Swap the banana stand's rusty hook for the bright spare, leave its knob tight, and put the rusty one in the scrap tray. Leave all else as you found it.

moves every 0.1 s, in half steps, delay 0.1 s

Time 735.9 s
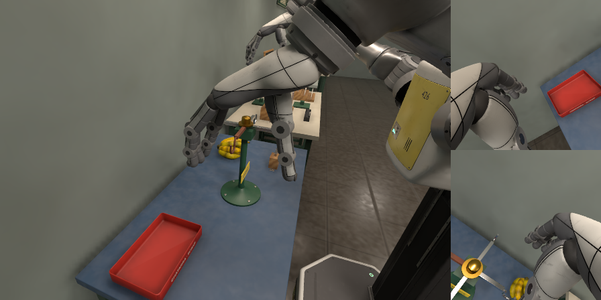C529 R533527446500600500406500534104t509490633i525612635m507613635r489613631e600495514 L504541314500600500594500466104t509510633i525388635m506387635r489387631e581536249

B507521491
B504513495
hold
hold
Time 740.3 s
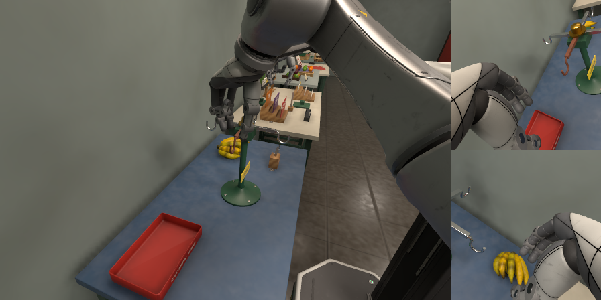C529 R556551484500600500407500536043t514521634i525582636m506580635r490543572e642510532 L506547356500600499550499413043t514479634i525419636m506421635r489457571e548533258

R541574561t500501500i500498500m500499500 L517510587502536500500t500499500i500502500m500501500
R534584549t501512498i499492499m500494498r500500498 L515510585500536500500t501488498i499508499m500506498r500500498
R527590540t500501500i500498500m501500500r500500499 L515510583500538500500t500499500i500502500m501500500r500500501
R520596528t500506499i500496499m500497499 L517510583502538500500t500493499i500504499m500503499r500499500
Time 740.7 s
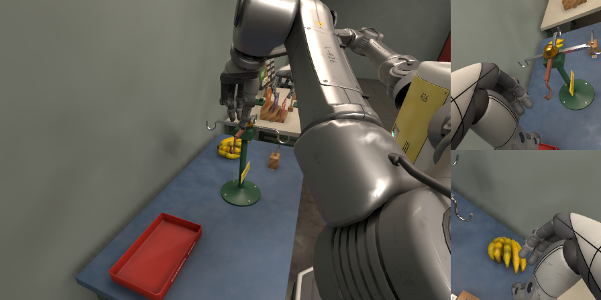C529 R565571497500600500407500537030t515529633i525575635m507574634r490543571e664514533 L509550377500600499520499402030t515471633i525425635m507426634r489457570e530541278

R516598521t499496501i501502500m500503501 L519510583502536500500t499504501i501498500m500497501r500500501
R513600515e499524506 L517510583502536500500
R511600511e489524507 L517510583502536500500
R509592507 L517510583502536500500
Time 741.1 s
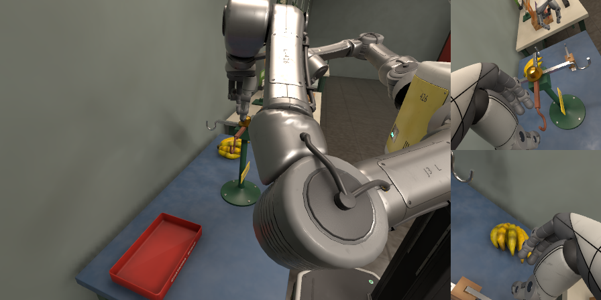C529 R568591501500600500407500537035t514526634i526576635m507577635r490543571e665517534 L512552394500600500495500400035t514474634i526424635m507423635r489457571e523545292

R509580507t500499500 L517510583500536500500t500501500
R508560505 L517508583500538502500
R506542501 L519508583502538502500
R504520500 L519510583502536500500
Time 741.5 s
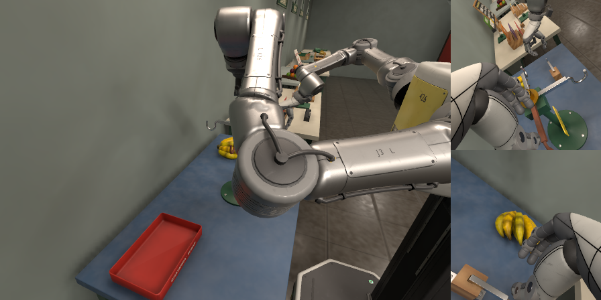C529 R569608503500600500407500537036t514525634i526577635m507577635r490543571e662524535 L516555415500600499464499407036t514475634i526423635m507423635r489457571e515547318

L517510581502536500500
L514508575502534500500
L514508567502530500500
L512506549502522502500
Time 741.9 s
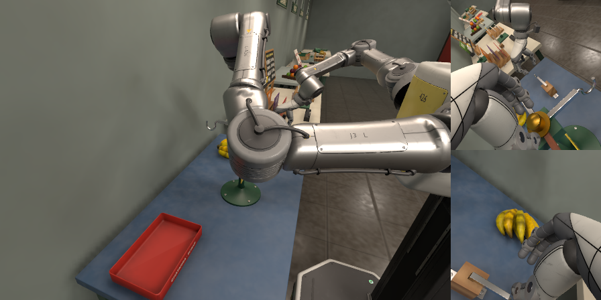C529 R569609503500600500407500537036t514525634i526577635m507577635r490543571e662524536 L519557430501600500443500417036t514475634i526423635m507423635r489457571e514547334

L509502533502516502500
L505500516
R500498496 L502498502500502500500
hold
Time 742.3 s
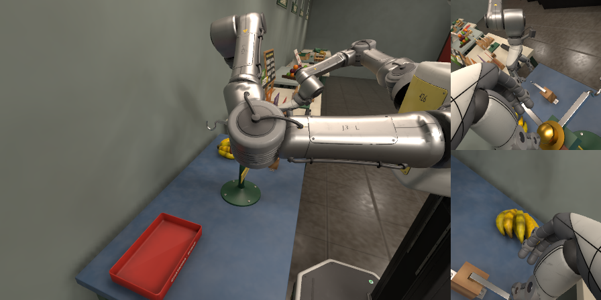C529 R569609503500600500407500537036t514525634i526577635m507577635r490543571e662524536 L520558437500600500435500424036t514475634i526423635m507423635r489457571e515546344

hold
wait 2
L502498496
R504496496 L501496494
hold
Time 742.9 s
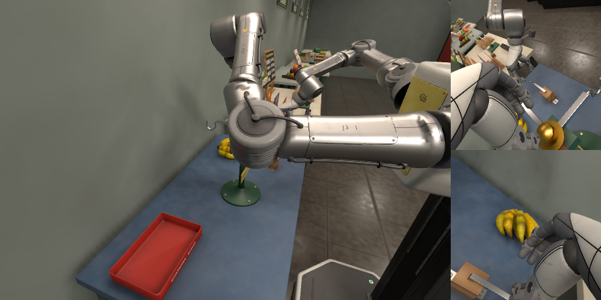C529 R569609503500600500407500537036t514525634i526577635m507577635r490543571e662524536 L520557437500600500436500424036t514475634i526423635m507423635r489457571e515546344

hold
hold
L502504496500506500500
L502510496500512500500
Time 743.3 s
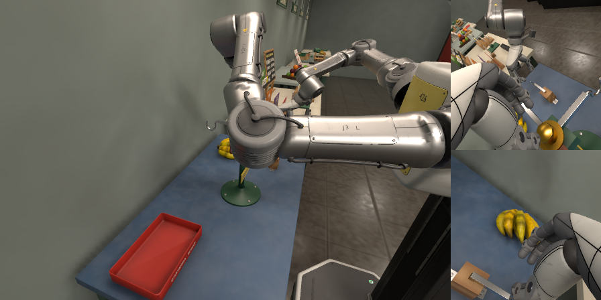C529 R569609503500600500407500537036t514525634i526577635m507577635r490543571e662524536 L520557437500600500435500424036t514475634i526423635m507423635r489457571e515546344

L500516496500518500500
L498522496500524500500
L499526494500530500500
L500528496502534500500
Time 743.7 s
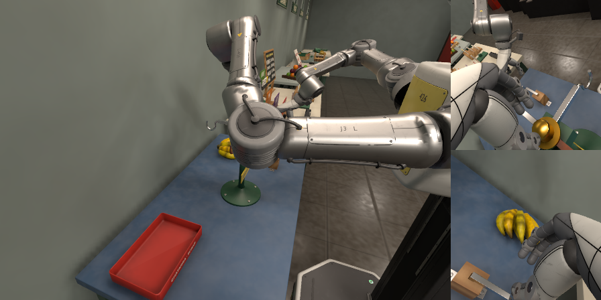C529 R569609503500600500407500537036t514525634i526577635m507577635r490543571e662524536 L520563436500600500422500437036t514475634i526423635m507423635r489457571e516548347

L500530496500534500500
L502530498500532502500
L502526498500530502500e504494520
L502522496500526500500e501482512
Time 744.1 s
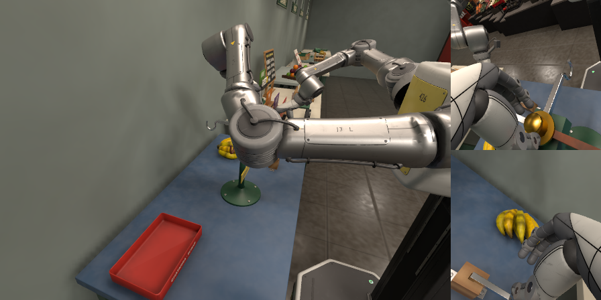C529 R569609503500600500407500537036t514525634i526577635m507577635r490543571e662524536 L519569436500600500410500456036t514475634i526423635m507423635r489457571e517550351

L502516496500520500500e501486512
L502510498500518500500e503492516
L502504498500532500500e503466530
L502500498500550500500e505440538
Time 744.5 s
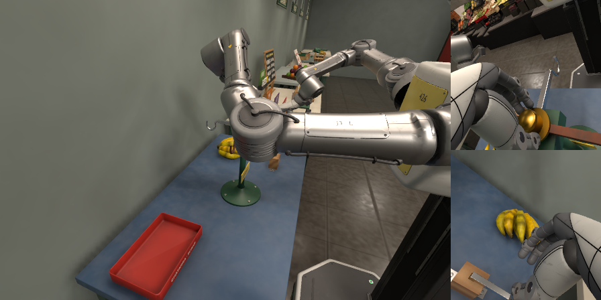C529 R569609503500600500407500537036t514525634i526577635m507577635r490543571e662524536 L519572436501600500403501477036t514475634i526423635m507423635r489457571e517545354

L502498498500558500500e508430547
L502496498500554502500e512432547
L502496496500534502500
hold
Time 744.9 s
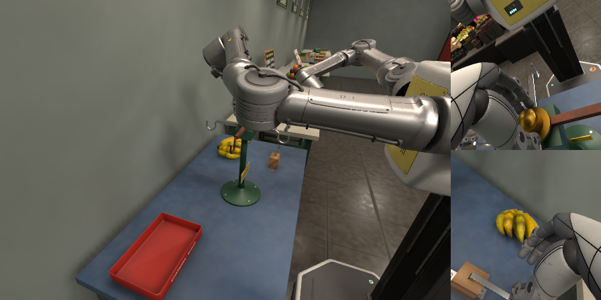C529 R569609503500600500407500537036t514525634i526577635m507577635r490543571e662524536 L520572436500600500401500513036t514475634i526423635m507423635r489457571e519533362

hold
hold
Lt500498500m500502500
Lt501495500i500504500m500505500
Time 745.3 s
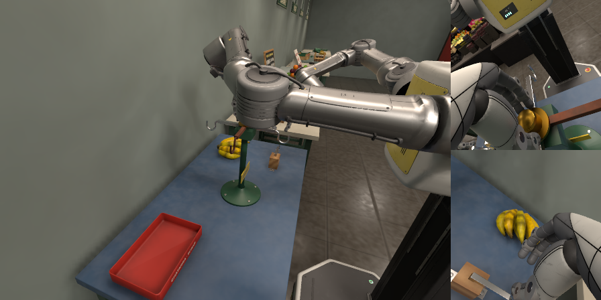C529 R569609503500600500407500537036t514525634i526577635m507577635r490543571e662524536 L519572436500600500401500514036t514475634i526423635m507423635r489457571e519533362

hold
Lt500501500m500505500
Lt500501500i500504500m500505500
Lm501500500
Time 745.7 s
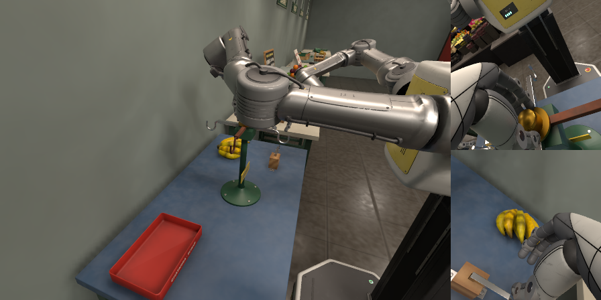C529 R569609503500600500407500537036t514525634i526577635m507577635r490543571e662524536 L519572436500600500401500514030t514474634i526428635m507429636r489457571e519533362

Li500504501m500499500
Lt500498499i500499500m500501499
Lt501484496i499506498m499509497r500500499
Lt503470490i498513495m499515494r500500497
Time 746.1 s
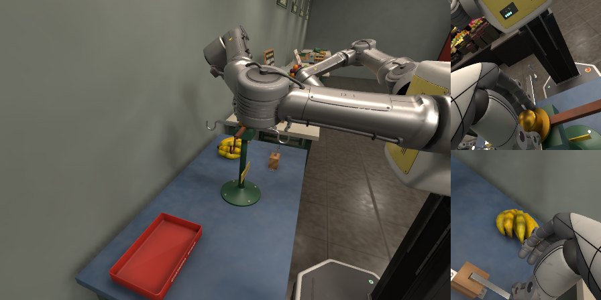C529 R569609503500600500407500537036t514525634i526577635m507577635r490543571e662524536 L519572436500600500401500513029t515474634i526429636m507429635r489457571e519533362

L502498498500498500500t504461485i497519494m499520492
L502498496500484500500t504463486i497518494r500500497e497484490
L502496496500466500500t504463486i497518494r500500497
L502498496500434500500t504463485r500500497
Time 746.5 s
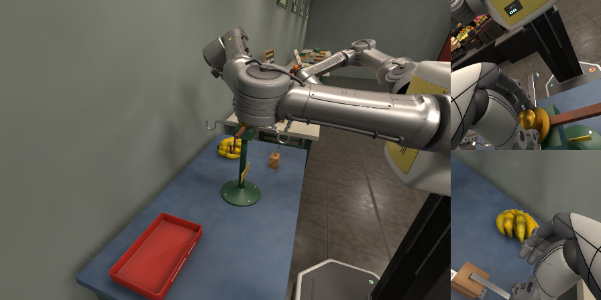C529 R569609503500600500407500537036t514525634i526577635m507577635r490543571e662524536 L519572436500600500400500501024t515471634i526430635m506431635r489457567e518531358

L500498496502404500500t504463485r500500497e480498405
L500498496502390500500t504463485r500499497
L500498496502388500500t503463485m500518491r500499497
L500498496502390500500t503463485r500499497e499464400
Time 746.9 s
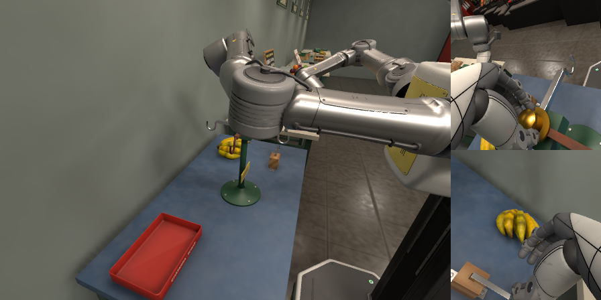C529 R569609503500600500407500537036t514525634i526577635m507577635r490543571e662524536 L519572437500600499427499431024t515471634i526430635m506431635r489456563e514529337

L500498496502394502500t503463485r500499498
L501498494502398502500t503463485r500499498
R500498498 L501498494502400500500t503463485r500499499
L504498496502400500500t503464485m498519491r500498499e503492484
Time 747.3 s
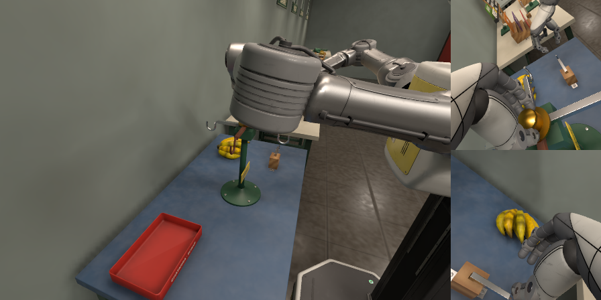C529 R569609503500600500407500537036t514525634i526577635m507577635r490543571e662524536 L519572436500600499487499401024t515471634i526430635m507430635r489455561e516520325

L504498496502398502500t503464485
L504498496502394502500t503464485i497519493
L504498496502390502500t503464485
L502498496500388502500t502465486
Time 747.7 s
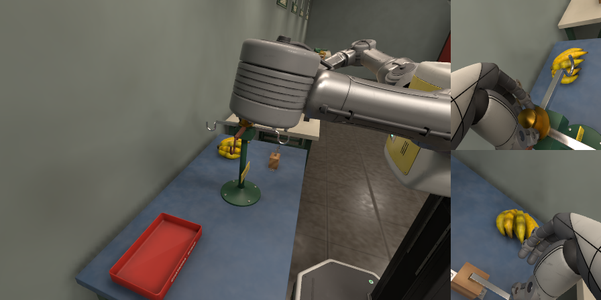C529 R569609503500600500407500537036t514525634i526577635m507577635r490543571e662524536 L519572436501600500560499420024t515470634i526429635m505430635r489453560e516519326

L502498498498388502500t502465486
L502498498498388502500t502465485e516474611
L502498498498388502500t502464485e534434612
L504498496498388500500t502464485e556396612
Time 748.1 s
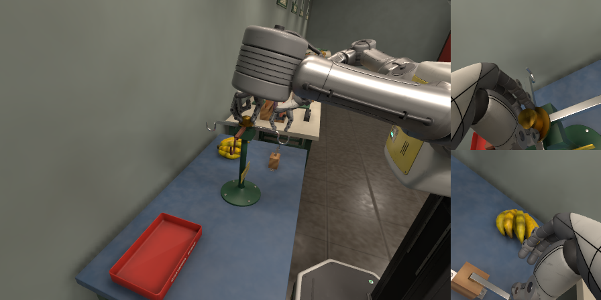C529 R569609503500600500407500537036t514525634i526577635m507577635r490543571e662524536 L519572436501600501600499501024t515471634i526430635m505431635r489453560e519511351

L504498496496388500500t502464485e576384614
L502496496496414502500t502464485e568414591
L502496496498458502500t502464485
Lt501464485
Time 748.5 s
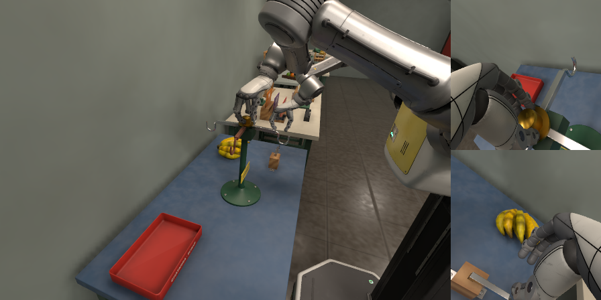C529 R569609503500600500407500537036t514525634i526577635m507577635r490543571e662524536 L519572437500600500582500558024t515470634i526430635m505431635r489453560e531493367

L501496494500498500500t501464485
Lt501464485
Lt501464485
Lt500481494i498510497m501510496
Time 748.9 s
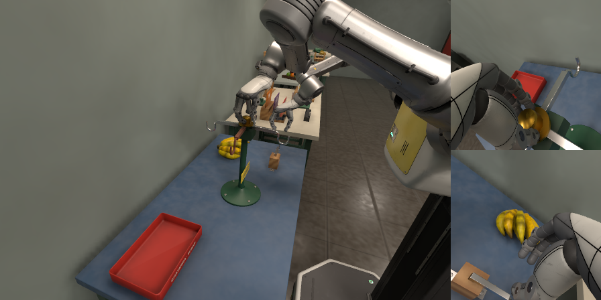C529 R569609503500600500407500537036t514525634i526577635m507577635r490543571e662524536 L519572436500600500581500558024t515471634i526430635m505431635r489453560e531493367

L502498496500504500500t500501500i500501500m500501500
L502498496500512500500i500499500m499500500
L504496496500522500500m499499500
L502498498500546500500t500499500i500499500
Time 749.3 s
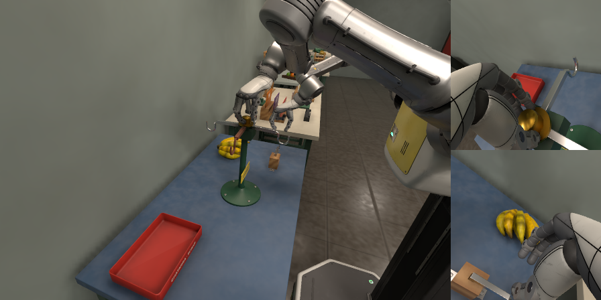C529 R569609503500600500407500537036t514525634i526577635m507577635r490543571e662524536 L519572436500600500586500551028t515473634i526428635m505430635r489453560e530493366

L500498498500582500500t500500499m500499500e479500440
L502498496500604500500t499504500i500496500m500495500
L502498496502610500500t499504500m501494500r500502505e467516398
L502500496502610500500m502495500
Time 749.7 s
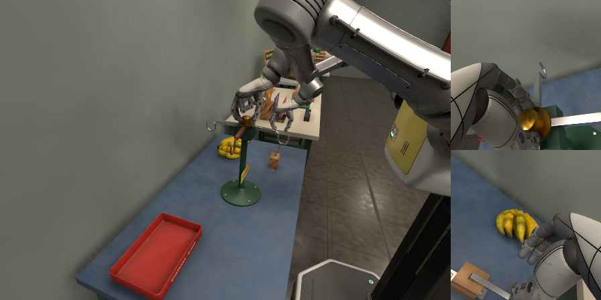C529 R569609503500600500407500537036t514525634i526577635m507577635r490543571e662524536 L519572436500600499599500483035t514476634i526424635m505425635r489454561e525494349

L502498496502610500500t500500501r500501506
L502498498502612498500t500499500r500501506e484530403
R502498498 L500498496502612498500r500501505
L500498496502604498500t500499500r500502504e504494451
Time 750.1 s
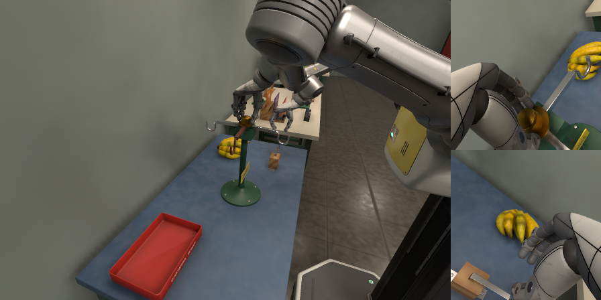C529 R569609503500600500407500537036t514525634i526577635m507577635r490543571e662524536 L520572436500600498554499416037t514476634i526423635m507423635r489456569e521499329

L500496498502590498500r500501502
L498496500502578498500
L498498500502576498500e480550498
L500496498502578500500e462606501
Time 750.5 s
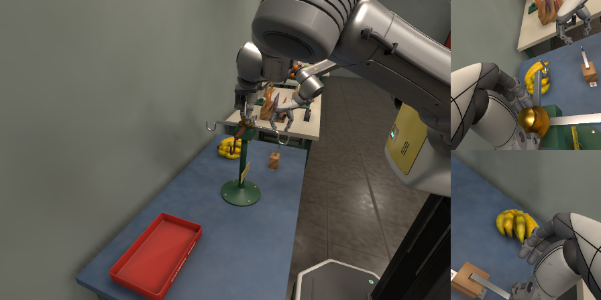C529 R569609503500600500407500537036t514525634i526577635m507577635r490543571e662524536 L519572437499600499493499400036t514476634i526423635m507423635r489457571e521500326

L499498494502584498500
L500500496500594498500
L504498500500604498500
L506498499498610498500
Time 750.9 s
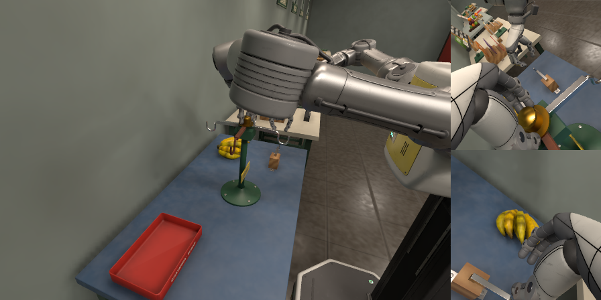C529 R569609503500600500407500537036t514525634i526577635m507577635r490543571e662524536 L519572436500600501431500428036t514476634i526423636m507423635r489457571e515520335

L504498498498612500500e506538618
L502498498498612500500e519512625
L502498498498606500500e528500616
L502498496496570500500
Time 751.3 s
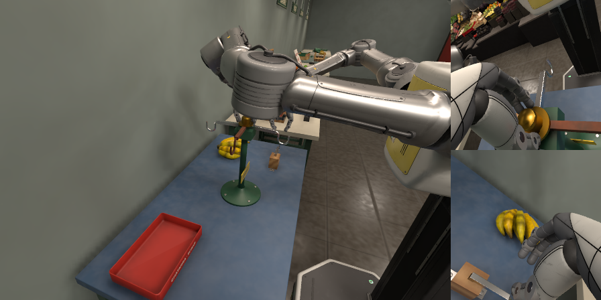C529 R569609503500600500407500537036t514525634i526577635m507577635r490543571e662524536 L519572436501600502400501493036t514476634i526423636m507423635r489457571e517525352

L502498496496526502500
hold
hold
Lt500498500i499502500m500501500
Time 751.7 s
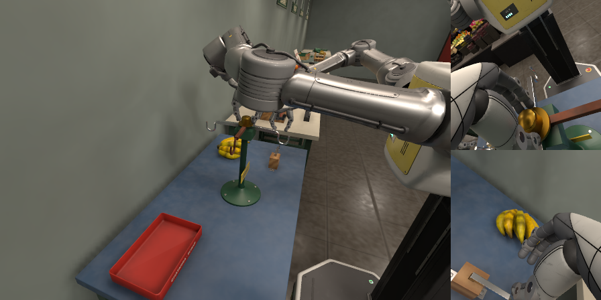C529 R569609503500600500407500537036t514525634i526577635m507577635r490543571e662524536 L519572436500600500401500514036t514476634i526423636m507423635r489457571e519524361

Lt501495500i499505500m500505500
L502498498500498500500t501495500i500505500
L502498496500496500500t501495500i500505500m500505500
L502498496500494500500t500501500i500501500m500505500
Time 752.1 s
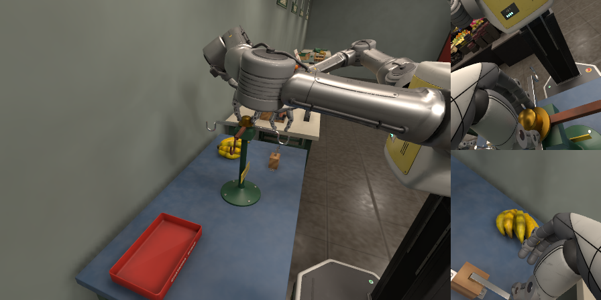C529 R569609503500600500407500537036t514525634i526577635m507577635r490543571e662524536 L519572436500600500401500512029t515472634i526427636m507427635r489457571e519524361

L502498496500494500500t500499500i500502500m500501500
L502498496500486500500t501490497i499505498m500503498r500500499
L500498496500472500500t502481495i499509498m500507497r500500497
L500498496500440502500t502482495i499508498e487492445
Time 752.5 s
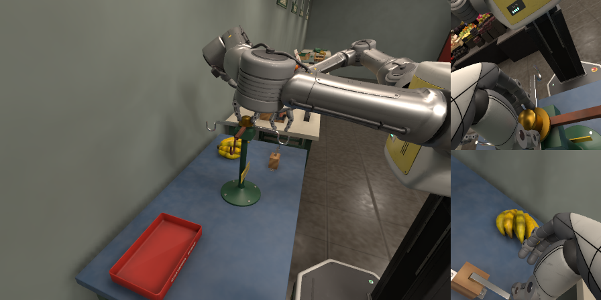C529 R569609503500600500407500537036t514525634i526577635m507577635r490543571e662524536 L519572436500600500400500500026t515471634i526428635m507428635r489457570e518524358

L502498496502406502500t502481495i499510497m499508497r500500497
L501498494502392500500t502480494i498511497m499509497r500500497e487474393
L500498496502390500500t502477493i498512496m499510496r500500497
L500498496502390500500t502478493r500500497e506446409
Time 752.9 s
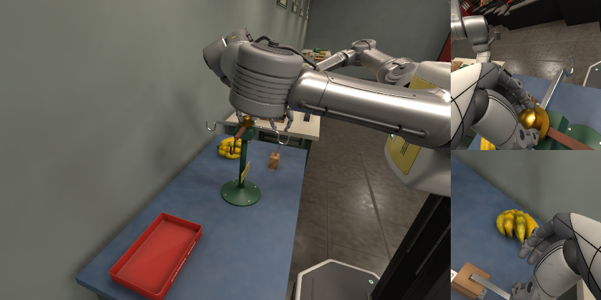C529 R569609503500600500407500537036t514525634i526577635m507577635r490543571e662524536 L519572436500600499427499432025t515470634i526428635m506429635r489457566e516518337

L500498496502392502500t502478493r500499497
L500496498502404502500t502478494i498512497r500499497e528406457
L500496496504418502500t502478494r500499497e535404483
L500496496504426502500t502478493m500509497r500499498
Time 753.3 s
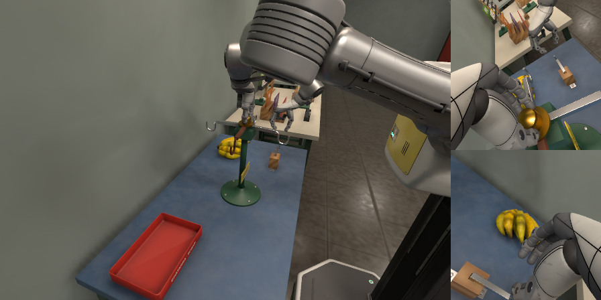C529 R569609503500600500407500537036t514525634i526577635m507577635r490543571e662524536 L519572436500600499491499400025t515470634i526428635m506429635r489456562e521499327

L502498496502428502500t501478493e525446508
L502498496502426500500t501478493r500498499
L502498498502424500500t501479493i498513496
L502498498502412500500t501479493e497502538
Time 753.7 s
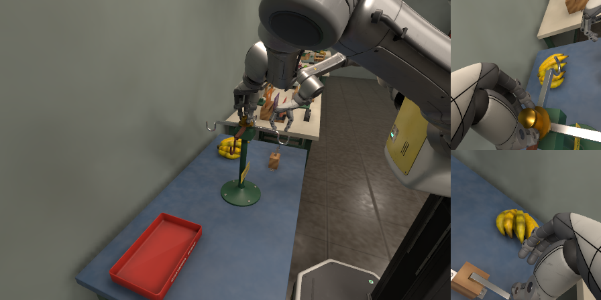C529 R569609503500600500407500537036t514525634i526577635m507577635r490543571e662524536 L519572436500600500544499410025t515470634i526428636m507429635r489454561e524493328

L502498498500398502500t501479493
L500498500500392502500t501479493e516478591
L500496498500390500500t501478493
L500496498500388500500t501477493e534474614
